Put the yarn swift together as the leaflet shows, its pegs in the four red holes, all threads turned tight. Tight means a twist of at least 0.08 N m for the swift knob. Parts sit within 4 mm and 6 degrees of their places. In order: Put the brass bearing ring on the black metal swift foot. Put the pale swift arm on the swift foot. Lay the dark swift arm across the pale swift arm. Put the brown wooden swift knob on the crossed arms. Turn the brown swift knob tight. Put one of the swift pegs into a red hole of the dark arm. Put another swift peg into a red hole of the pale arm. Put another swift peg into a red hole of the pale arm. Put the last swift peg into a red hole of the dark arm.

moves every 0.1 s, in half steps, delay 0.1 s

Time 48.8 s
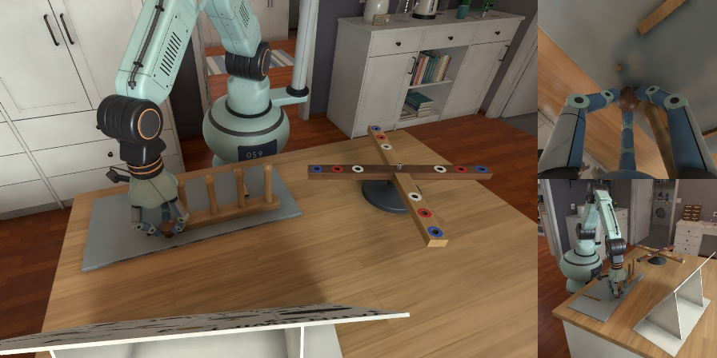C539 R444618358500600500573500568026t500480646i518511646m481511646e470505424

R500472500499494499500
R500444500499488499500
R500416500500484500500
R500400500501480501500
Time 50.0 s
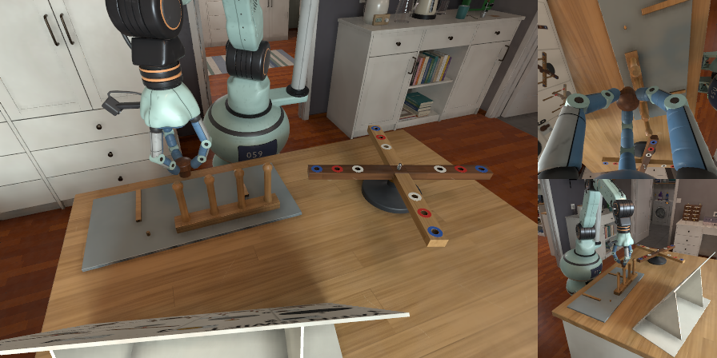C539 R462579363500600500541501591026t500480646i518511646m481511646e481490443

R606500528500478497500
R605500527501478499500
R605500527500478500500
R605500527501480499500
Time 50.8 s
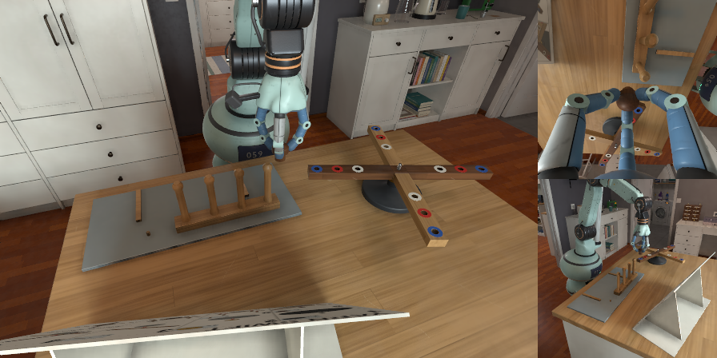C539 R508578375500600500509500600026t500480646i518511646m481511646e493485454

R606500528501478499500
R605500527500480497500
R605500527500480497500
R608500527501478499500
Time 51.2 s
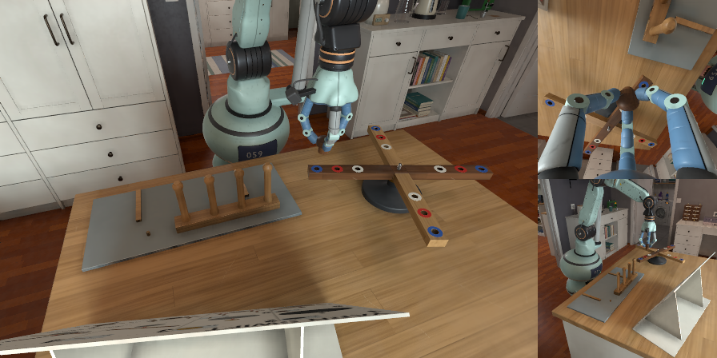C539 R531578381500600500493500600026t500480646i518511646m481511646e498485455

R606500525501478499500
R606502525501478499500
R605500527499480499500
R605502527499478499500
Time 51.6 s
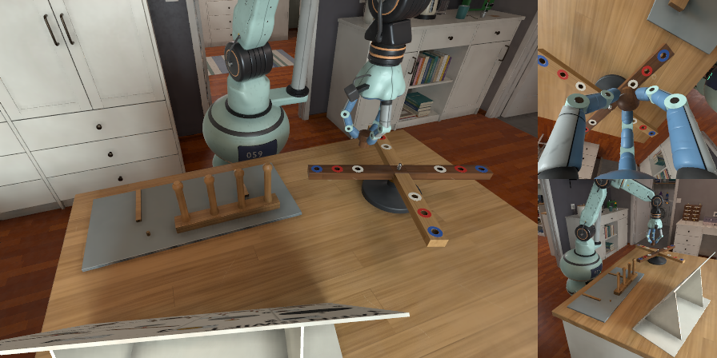C539 R557578388499600500475500597026t500480646i518511646m481511646e508488452

R598508526501478499500
R584518520501480499500
R557534513500482497500
R526546508500486497500
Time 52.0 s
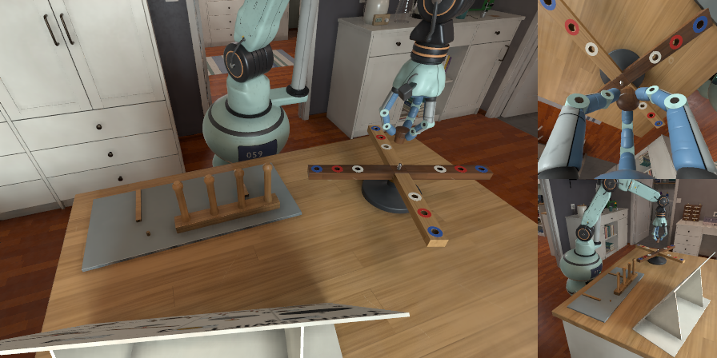C539 R575580393499600500461500592026t500480646i518511646m481511646e516492450

R507532504501492499500
hold
hold
R499500499
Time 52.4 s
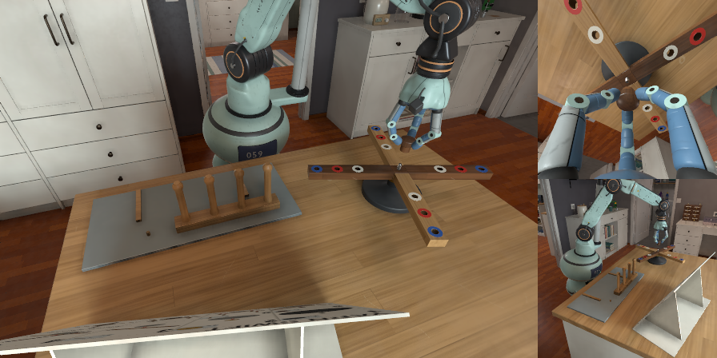C539 R579586394500600501455499589026t500480646i518511646m481511646e519494448

hold
hold
R501516499
R500530497497500500500
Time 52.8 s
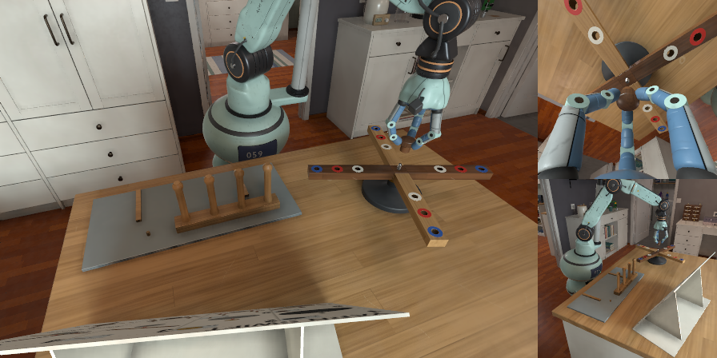C539 R579587394500600500455500589026t500480646i518511646m481511646e519494448

R500534497
R500530500
R500524500
R500518500
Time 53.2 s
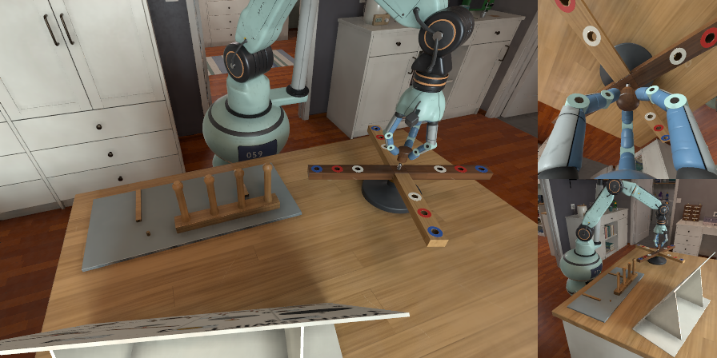C539 R579594393500600499455501589026t500480646i518511646m481511646e520496447

R500514500
R500510500
R500508500
R500506500
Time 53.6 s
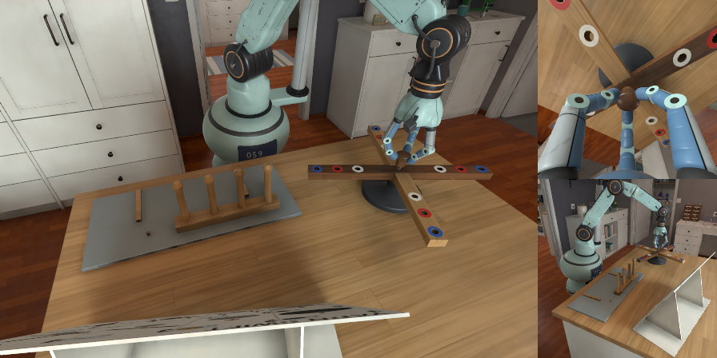C539 R579597393500600499455501589026t500480646i518511646m481511646e521497446

R500504500
hold
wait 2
R500502500
R500504500
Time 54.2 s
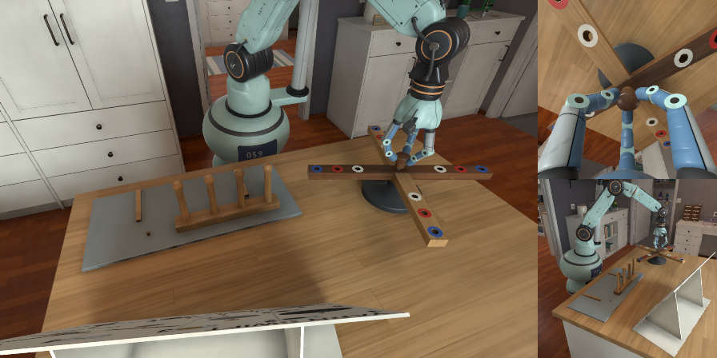C539 R579598393500600499455501589026t500480646i518511646m481511646e521497446

R500506500
R500504500500508500500
R500504500500544500500
R500504500500584500500
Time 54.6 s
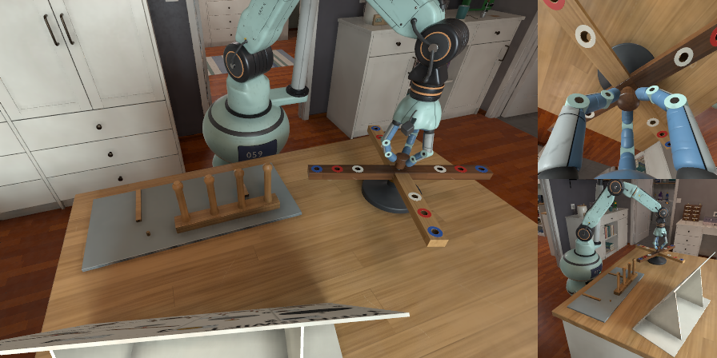C539 R579598393500600499461501592026t500480646i519511646m481511646e521497446

R500504500500604500500
R500504500500610500500
R501504499500608500500
R501504499501608499500
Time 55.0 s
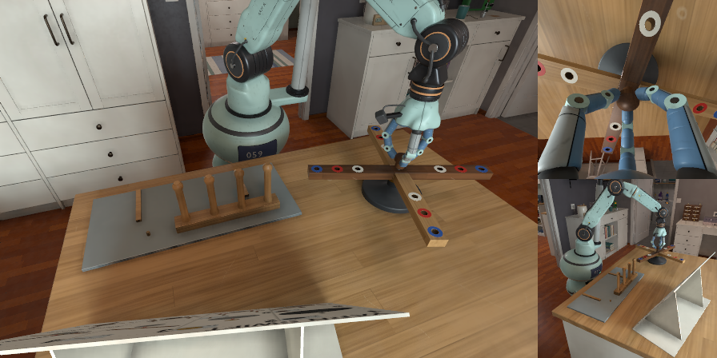C539 R578598393500600499534501594026t500480646i519511646m482511645e521497446

R501504499501610499500
R501504499500610500500
R501504499500610500500
R501504499500608500500
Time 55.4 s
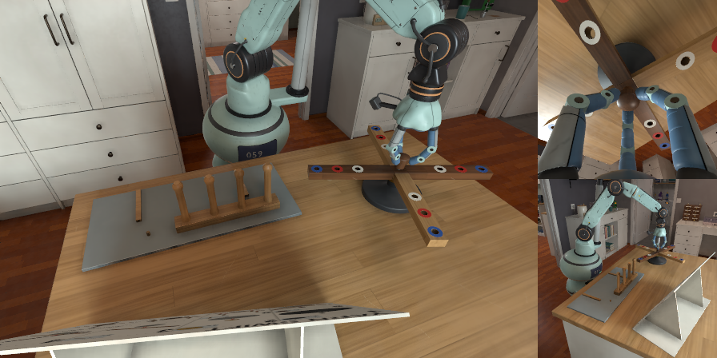C539 R578598393500600500591500541026t500480646i519510646m482511645e521497446

R501504499500610500500
R501504499499608499500
R503504497499608499500
R503504497500610500500i473487484m524485484
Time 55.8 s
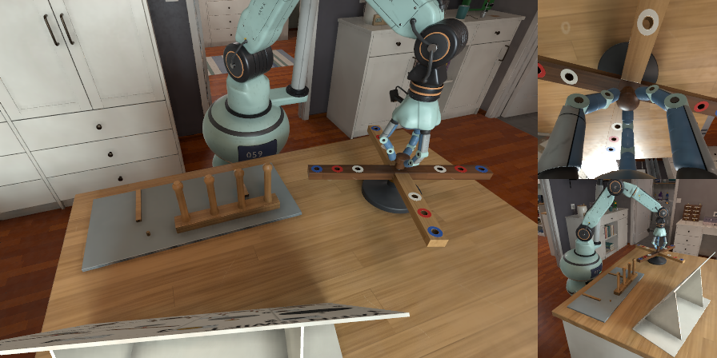C539 R578598394500600499593500462026t500480646i519510646m482511645e521497446

R503504497500608500500
R503504497499608499500
R503504497499610499500
R501504496499608499500t500521489i473487483
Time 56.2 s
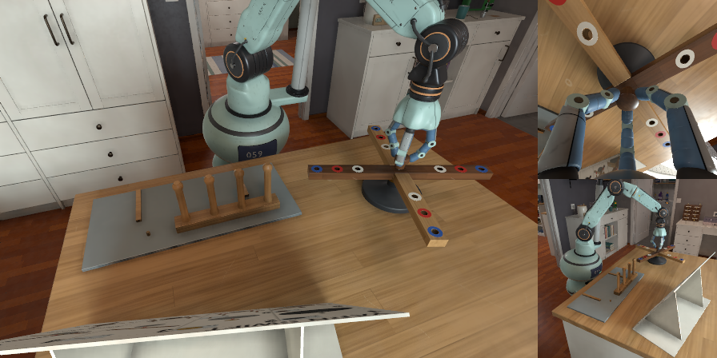C539 R578598394500600499537499407026t500480646i519510646m482510645e521497446

R501504496500608500500
R501504496500608500500
R501504496499606499500t500522489i473486483m526485483
R500504497499608499500
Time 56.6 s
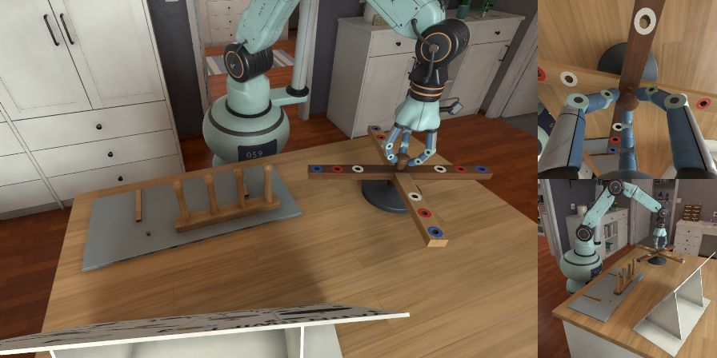C539 R579598394500600500460500408026t500479646i518510645m481510645e521497446

R500504497500610500500
R500504497500610500500
R500504497500608500500
R500504497500608500500t500517492i479489488m521488488
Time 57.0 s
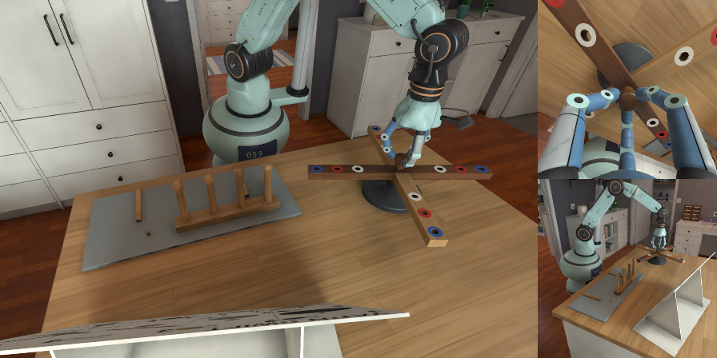C539 R579598394500600500406500466026t500480646i518511645m481510645e521497446

R500504497500608500500t500506498i492496497m508496497
R500504497499602501500t500499500i501500500m499500500
R499504499499566501500t500497500i503501500m498501500
R499504499500520500500t500495500i504502500m496502500
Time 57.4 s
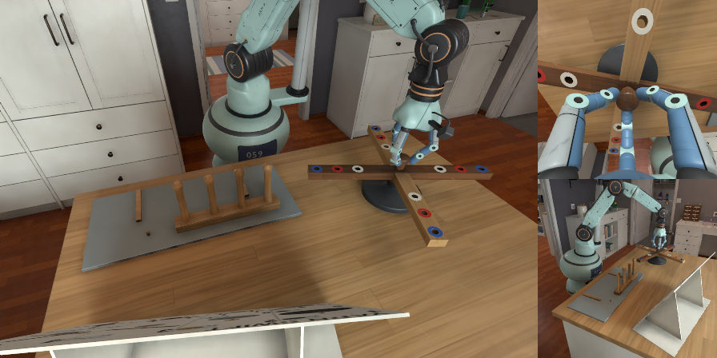C539 R579598393500600500408500539029t500478646i519511646m479511646e521497446

R501504499500462500500t500491500i507504500m494504500
R501502499500416500500t500492500m493505500
R500500500500394500500i504503501m496503501
R499500501500390500500t500499501i502501501m499501501
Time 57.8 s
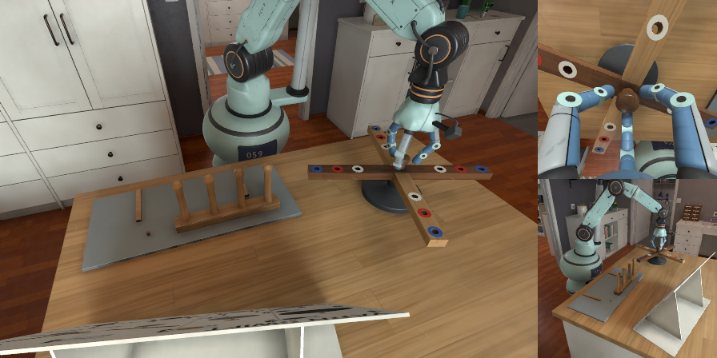C539 R579599393500600500400500503045t500469646i526515646m473515646e522497445

R500500500500390500500
R500500500500392500500t500501500
R500500500500392500500
R500500500500390500500
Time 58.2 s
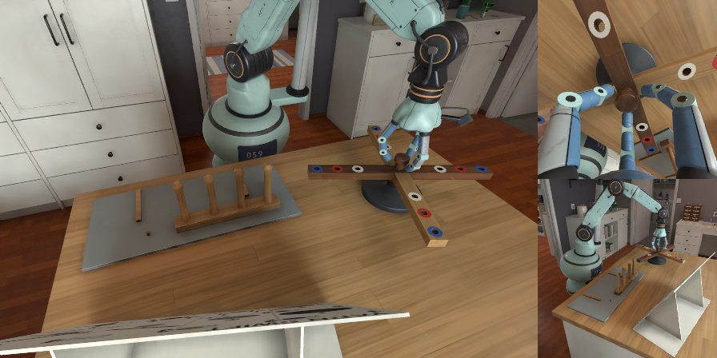C539 R579599393500600500430500429046t500469647i527515647m473515647e521497445

R500500500500390500500
R500500500500390500500
R500500500500390500500
R500500500500390500500
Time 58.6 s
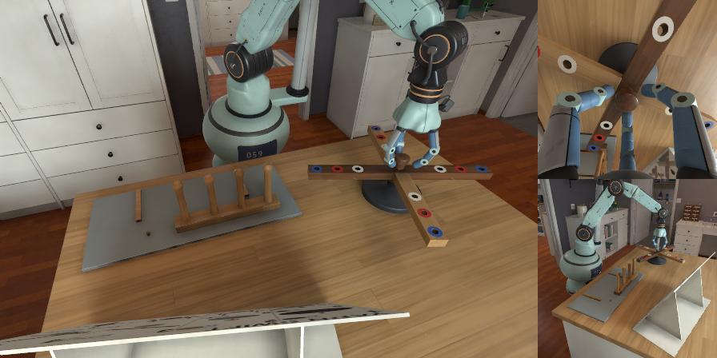C539 R579599393500600500514500401046t500470646i527515647m473515647e521497446

R500500500500390500500
R500500500500390500500
R500500500499390501500
R501500499499390501500
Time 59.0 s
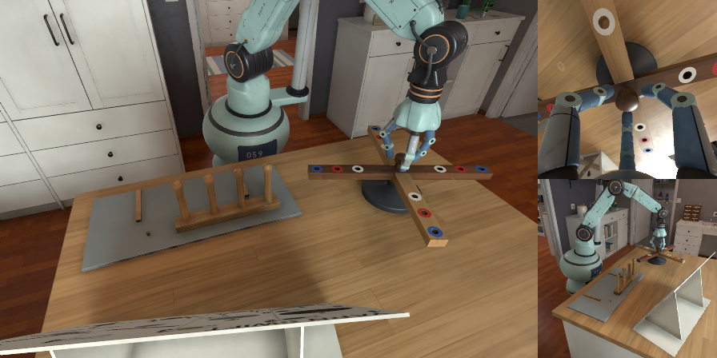C539 R579599393500600500576499435046t500470646i527515647m473515647e521497446

R500500500500392500500
R500500500500390500500
R500500500500390500500
R500500500499390501500
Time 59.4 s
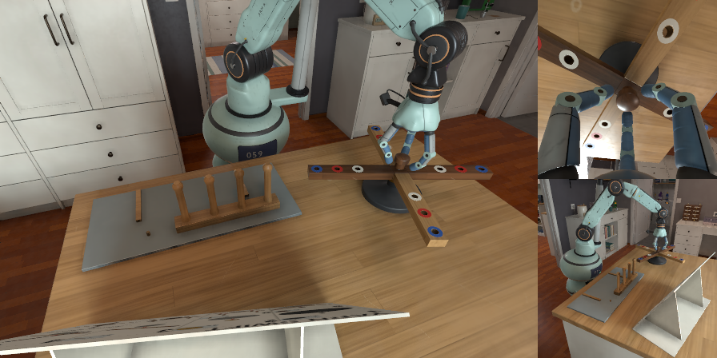C539 R579599393501600499598500522046t500470646i527515647m473515647e521497446

R500500500499392501500
R500498500500390500500
R500500500501390501500
R500500500499390501500
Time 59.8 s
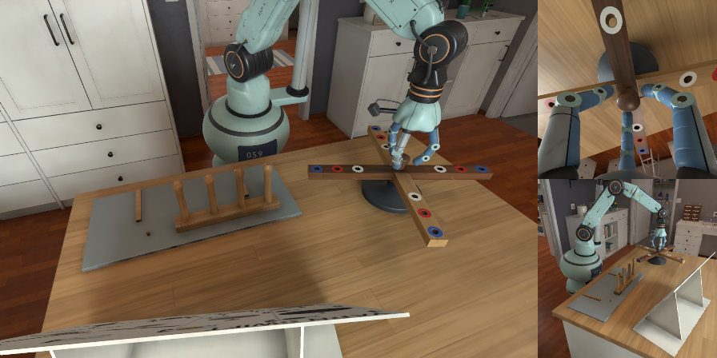C539 R579599393500600500560500580046t500470646i527515647m473515647e521497446

R500500500500390500500
R500500500500392500500t500505500i494497500m505497500
R500500500500392500500t500510500i491495500
R500500500500398500500t500505500i495497500m505497500
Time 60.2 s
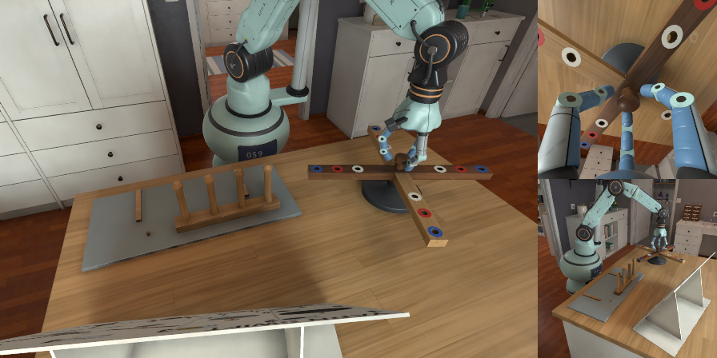C539 R579599393500600500482500598041t500472646i525514647m475514647e521497445

R500500500500438500500t500505500i495497500m505497500
R500500500500478500500t500501500i498499499m502499499
Rt500506498i491495496m509495496
Rt500514494i481489490m518490490
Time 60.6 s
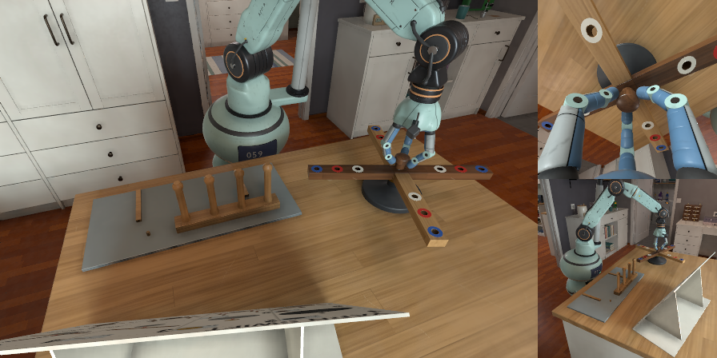C539 R579599393500600500446500584030t500478646i520512647m479512647e521497445

R500500500500508500500t500522489i472484482m527485483
R500500500500546500500t500521489i472484482m528485483
R500500500500586500500
R500498500500604500500
